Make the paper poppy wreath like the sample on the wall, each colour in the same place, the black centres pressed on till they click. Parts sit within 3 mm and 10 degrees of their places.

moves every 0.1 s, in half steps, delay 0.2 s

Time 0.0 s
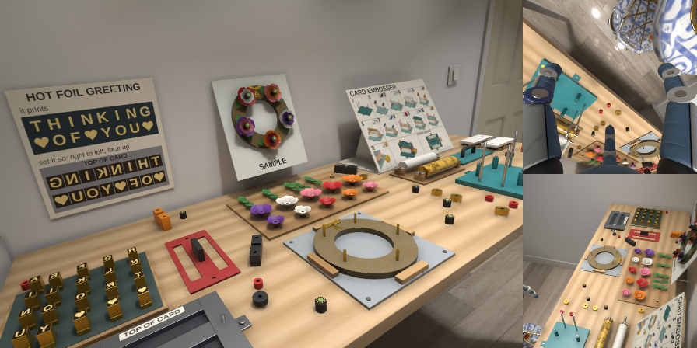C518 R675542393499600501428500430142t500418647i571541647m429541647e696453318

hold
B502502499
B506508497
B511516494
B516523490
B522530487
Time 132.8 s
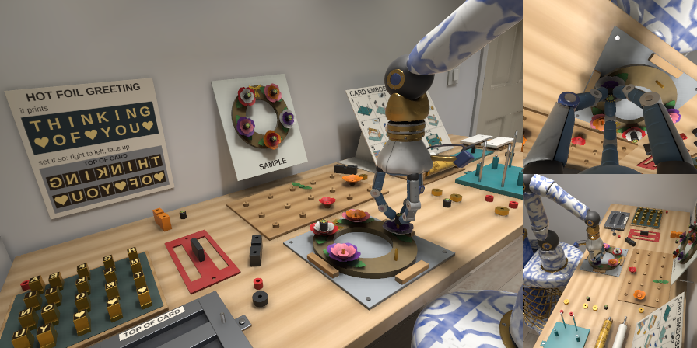C518 R560569379500600500412500452011t500488645i512507646m488508645e598466319

R502512498
R502512498
R500512498
R500514500
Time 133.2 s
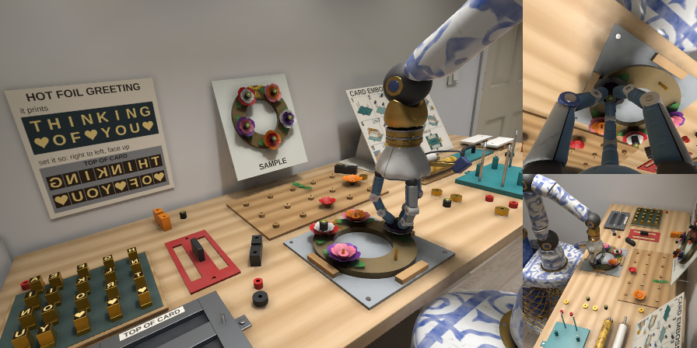C518 R560571379500600500413500452011t500488645i512507645m488508645e597466320

hold
hold
R500504498
R500498498
hold
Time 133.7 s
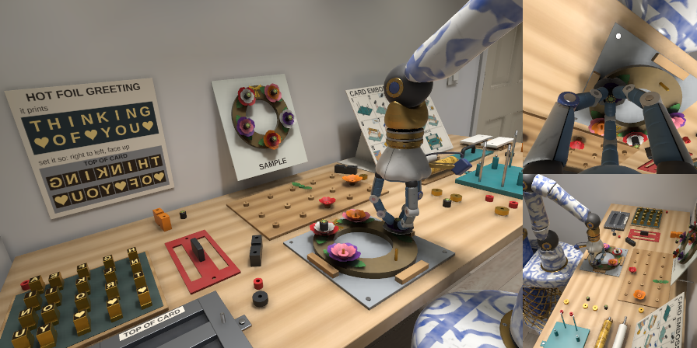C518 R560572379500600500412500452011t500488645i512507645m487508645e597466320

R502500500
hold
R500500500
hold
Rt500513493i482490489m517490489
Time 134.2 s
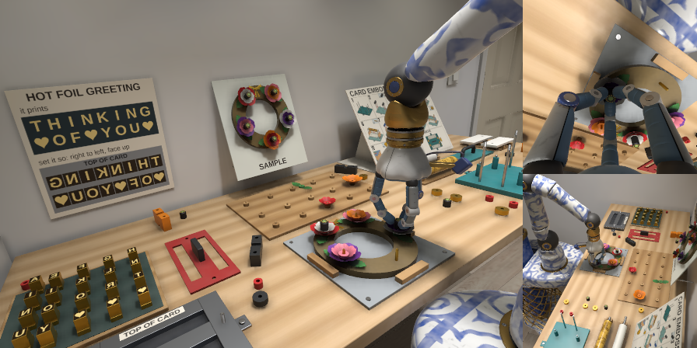C518 R560571379500600500412500452013t500487646i513507646m486508645e597466320

Rt500504498i495497497m505497497
Rt500499500i500501500m500501500
Rt500499500i501501500m499501500
Rt500499500i501501500m499501500
hold
R500496500
R502480500t500499500
R506466509t500500499
R523470536t500498500i501500500
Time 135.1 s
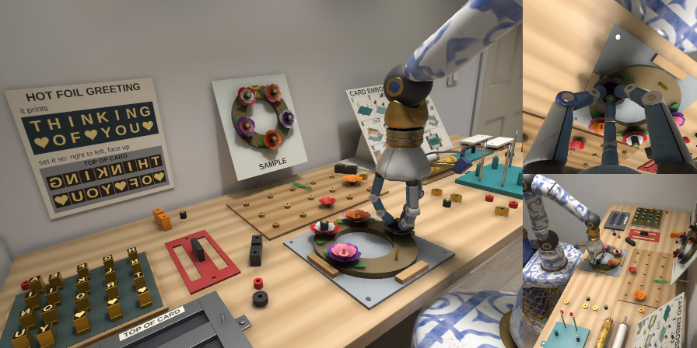C518 R560571379500600500412500452016t500485646i514508646m485509646e598466319

R542480564t500497500i501501500
R552496581t500497501i502501501m499500501
R557508586t500498501
R559514588m499500501
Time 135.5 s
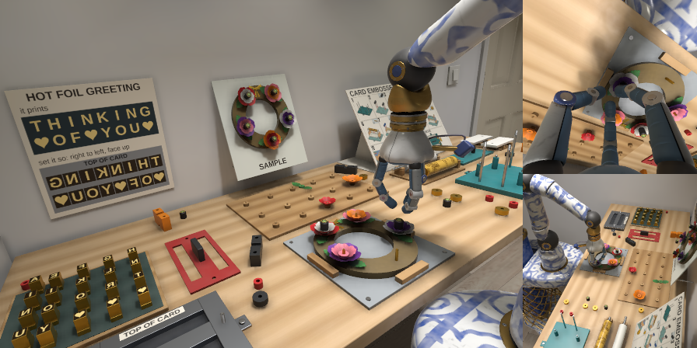C518 R566565388499600500412499452018t500483646i515508646m485509646e595466323

R560514591t500499500
R560514591t500499500
R559514588e457522577
R559514588
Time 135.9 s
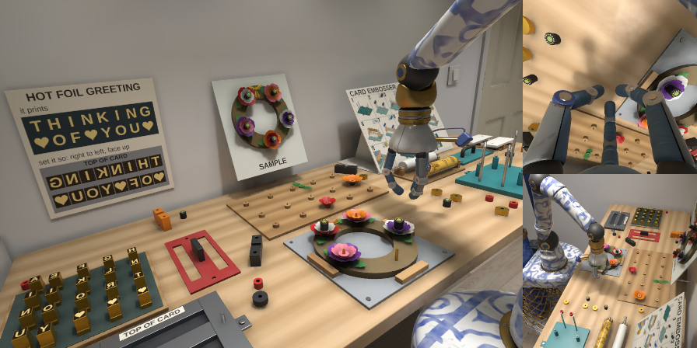C518 R579568407500600499413499452021t500482646i516509647m484510647e585468338

R557514586
R554512581
R547510569
R534510552
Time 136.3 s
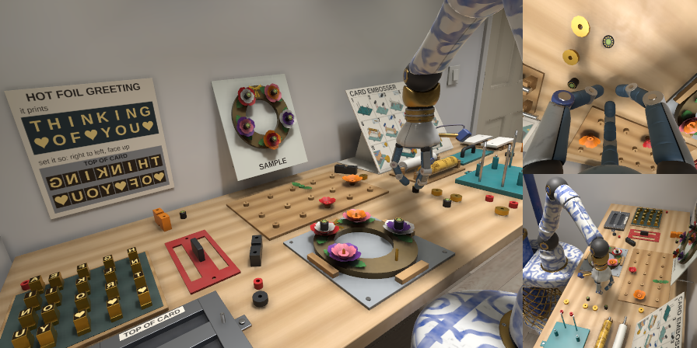C518 R591571426500600499413499451021t500481646i516509647m484510647e579475355

R523506534
R511502517
hold
hold
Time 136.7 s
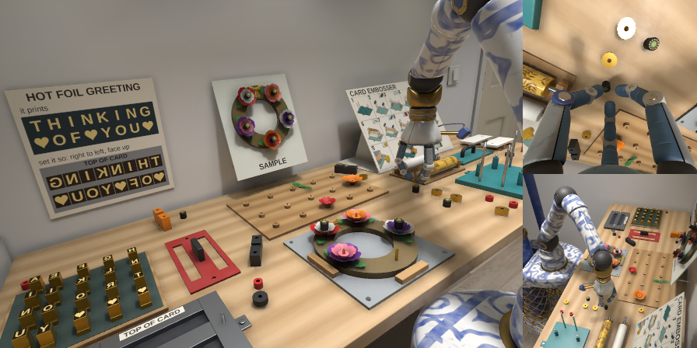C518 R598572436500600500413500451021t500481646i516509647m484510647e580479363

hold
R500510502t500497500i503502500m497502500
R499520504t500494500i506504500m494503500
R499522504i505503500
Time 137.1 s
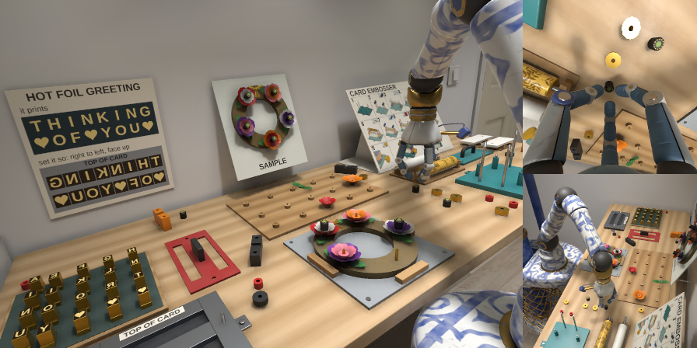C518 R598572436500600500413500451022t500481646i516509647m484510647e580479363

R498520502
R498518502
R500516500
R500512500
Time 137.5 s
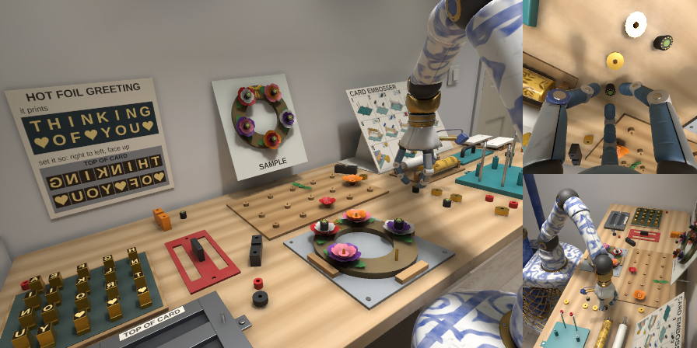C518 R597577437500600500413500451034t500475646i521512647m478513647e579481365

R500506500
R500502500
hold
R500500500
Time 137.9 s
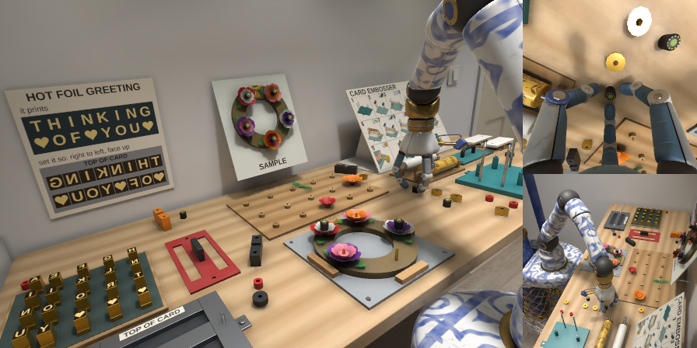C518 R597579437500600500413500451034t500475646i522512647m478513647e579481366

hold
hold
R500500500
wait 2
R500500500t500504500i495497500m505497500
hold
Rt500504500
R500500500t500504501i495497500m505497500
Rt500504500i495497500m505497500
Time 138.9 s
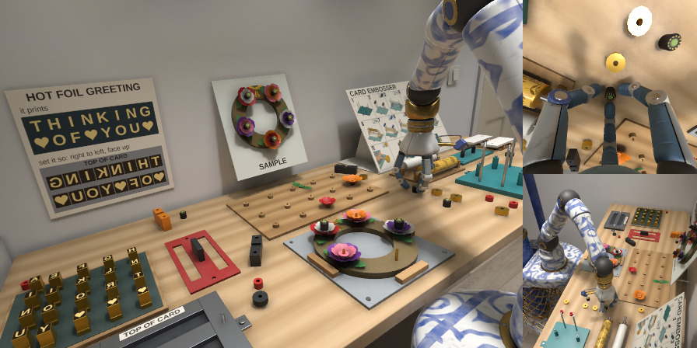C518 R597579437500600500413500451025t500479646i517510647m482510647e579481366

Rt500505500i495497500m505497500
Rt500506500i495497500m505497500
Ri497499500m503499500
Rt500503498i494497497m506497497
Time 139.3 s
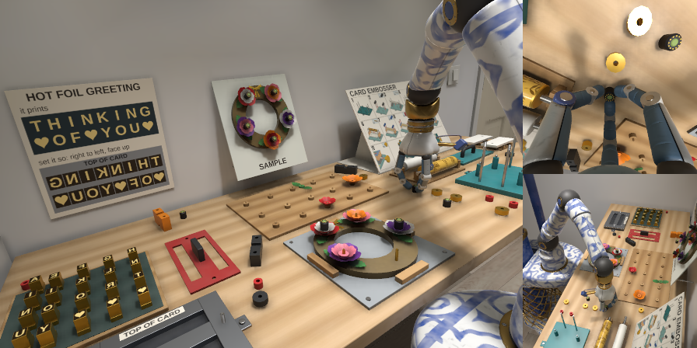C518 R597579437500600500413500451016t500483647i513507647m486508647e579481366

Rt500508495i487492492m513492492
Rt500514491i480488486m520488486
Rt500515492i479488486m521489486
R498490498i480489487m520489487
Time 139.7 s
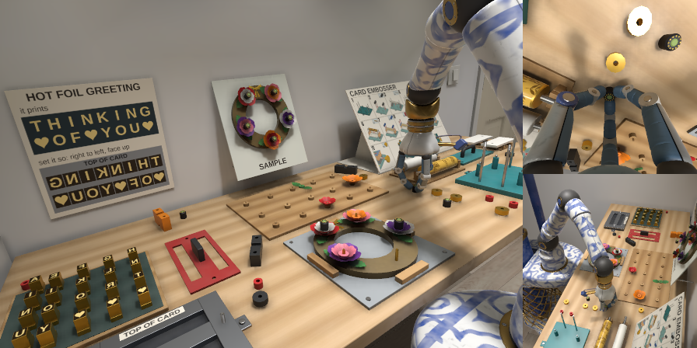C518 R597579437500600500413500451012t500485646i512506647m488506646e579481366

R497472497
R481460486e492484470
R455458464e486474450
R432466447
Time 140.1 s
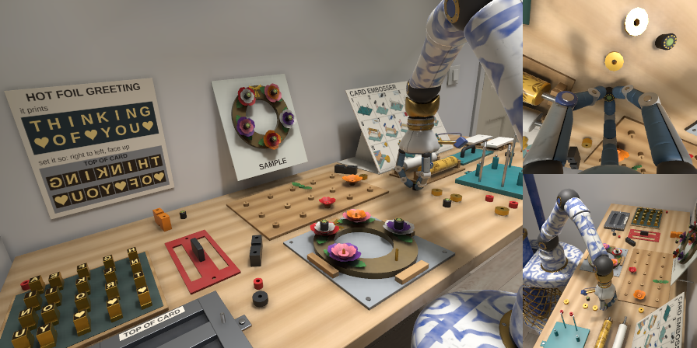C518 R597576436500600500412500452011t500485646i511506646m488506646e579479363

R423476439
R419484438
R416486435
R416486433
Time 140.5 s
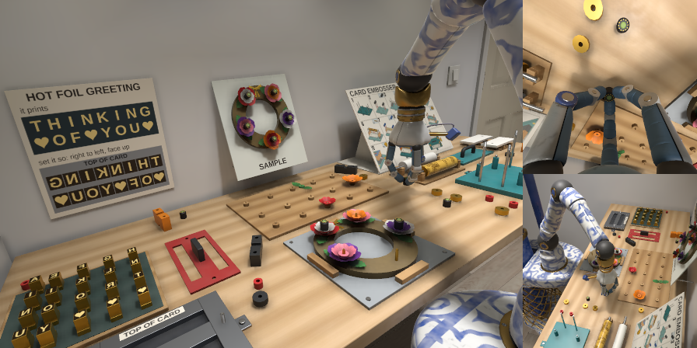C518 R582569425500600501413501452011t500485646i511506646m488506646e578473348

R418486435
R418484435
R417484437500498500500
R423486439
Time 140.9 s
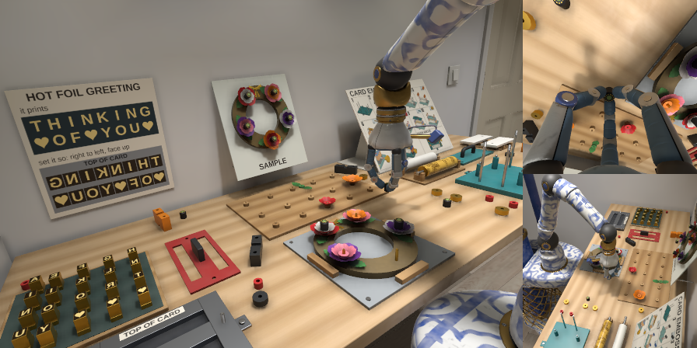C518 R562566408500600501413501452011t500485646i511506646m488506646e581469337

R430488444
R442490455
R458494468
R476496480
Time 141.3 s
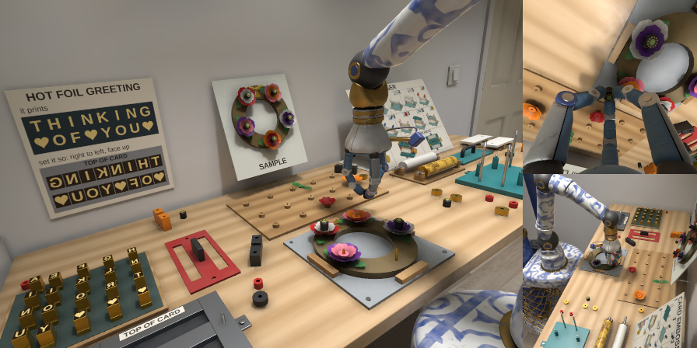C518 R548563397501600501413501451011t500485646i511506646m488506646e583468331

R490498492
hold
hold
hold
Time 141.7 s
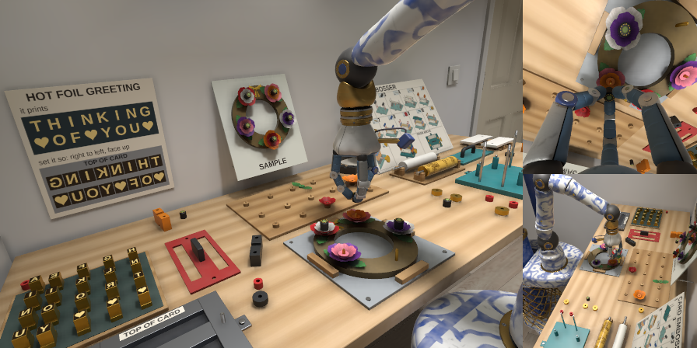C518 R543563394500600501413501451011t500485646i511506646m488506646e583467330

hold
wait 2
R503510497t500519490i477486483m524487484
R505520495t500519489i476485482m525486482
R506522493
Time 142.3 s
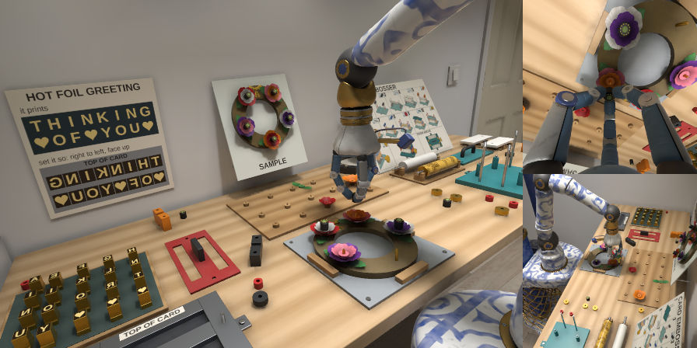C518 R544564394500600500413500451011t500485646i511506646m488506646e583467330

R505520495t500519489i475485481
R502516498
R498512502
R495510503
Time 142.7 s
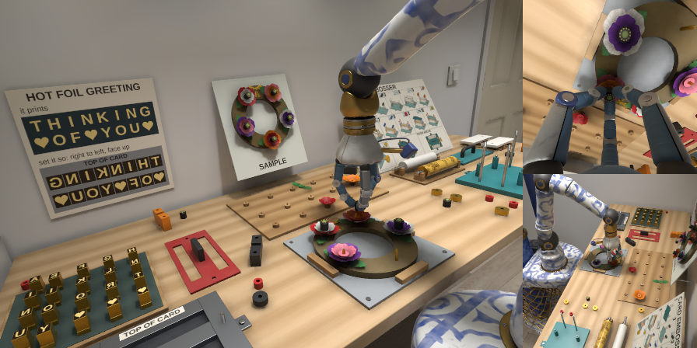C518 R545568393500600500413500451011t500486646i511506646m489507646e582468331

R495508503
R498510502
R500512500
R500514500
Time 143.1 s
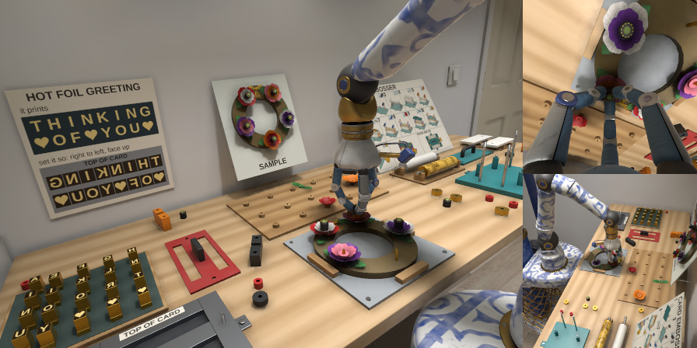C518 R544570393500600500413500451011t500486646i511506646m489507646e581468332

R500512498
R500512498
R500514500
hold
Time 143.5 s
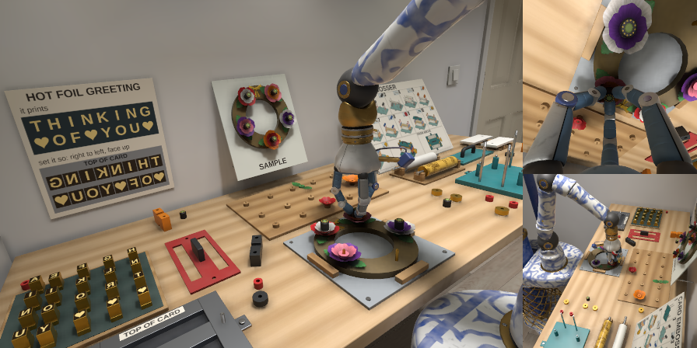C518 R544572393500600501413500451011t500486646i511506646m489506646e580468333

hold
R500504500
R500498500
hold
hold
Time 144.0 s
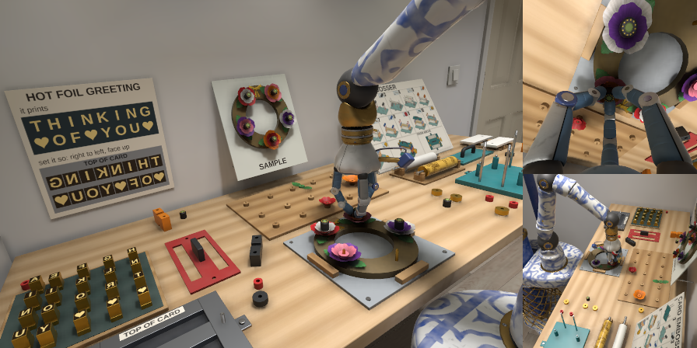C518 R544572393500600500413500451011t500485646i511506646m488506646e580468333

Rt500515492i481489488m519489488
Rt500505498i493496497m507496497
Rt500499500i501500500m499500500
Rt500499500i501500500m499501500
Rt500499499i501501499m499501499
Rt500499499i501501499
Rt500499500m499500500
Rt500499500
R500496500
R500482500
R506470501500504500500t500501500m500501499
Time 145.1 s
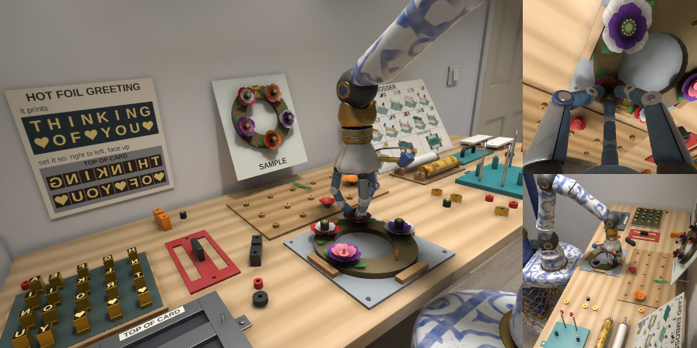C518 R544571393500600500413500451017t500482645i514508646m486508646e580468333

R533468509500518500500i502501501m499501500
R563476520500532500500t500500501m498501500
R584492526500540500500t500499501m498501501
R592506528500546500500
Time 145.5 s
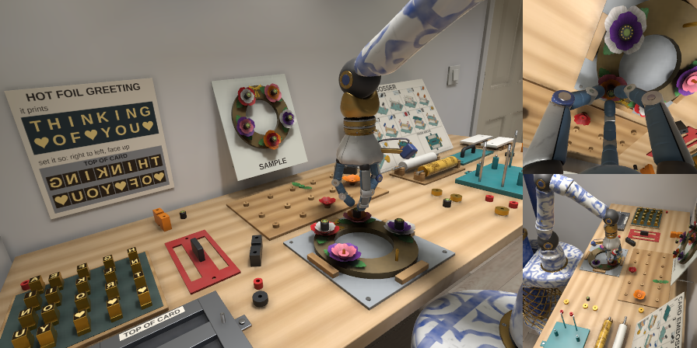C518 R548566394500600501409500459018t500483645i514508646m485508646e585467330

R594512528500548500500t500499500i501501500
R596512529500548498500
R594512528500546498500
R594514528500546498500
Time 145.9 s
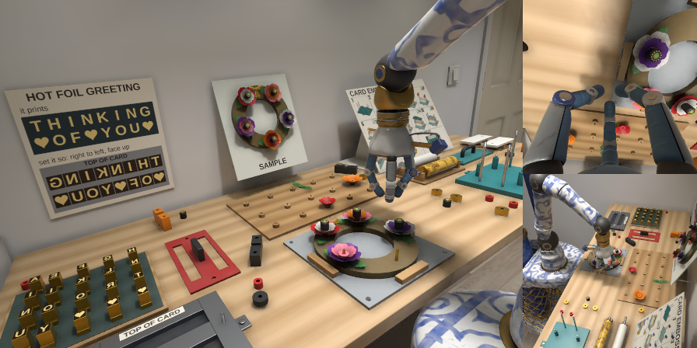C518 R568567401499600500400499492021t500482646i516509646m484509647e588467331

R596512529500548500500
R594512528500546500500e485508534
R585512524500542498500
R571510521500536498500
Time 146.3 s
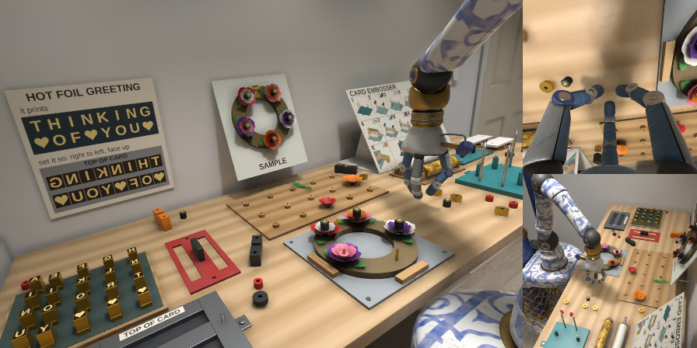C518 R589570407499600500404499527021t500481646i516509646m484509647e586468337

R554506516500528498500
R536504512500518498500
R519502506500510498500
hold
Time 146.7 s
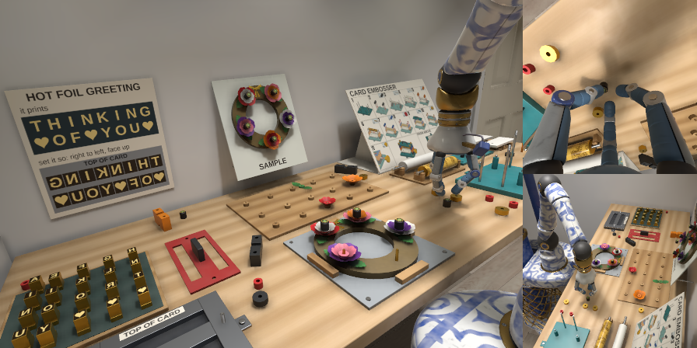C518 R603572412499600500413500549021t500481646i516509646m484509647e584470343

hold
hold
Rt500494500i505503500m495503500
hold
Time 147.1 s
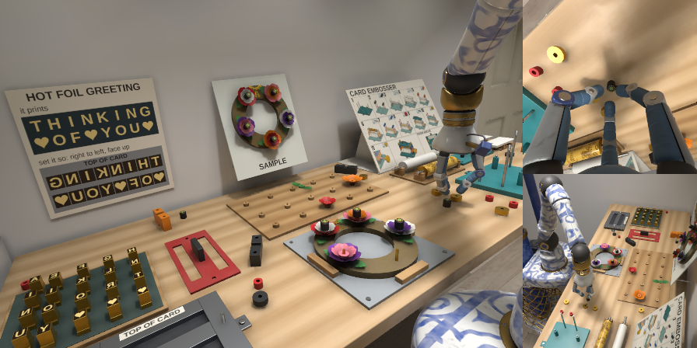C518 R605572412500600500415500552021t500481646i516509646m484509647e584470344

Ri505503500
hold
R500508500m499501500
R500524502500498500500
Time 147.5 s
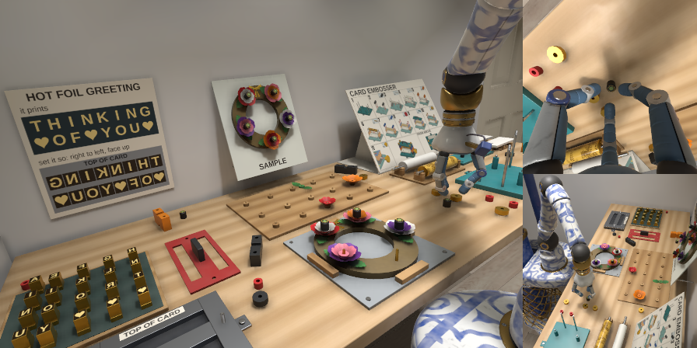C518 R605572412500600500414500552032t500475646i521512646m479512647e584470344

R500532502
R500532502
R500522502
hold
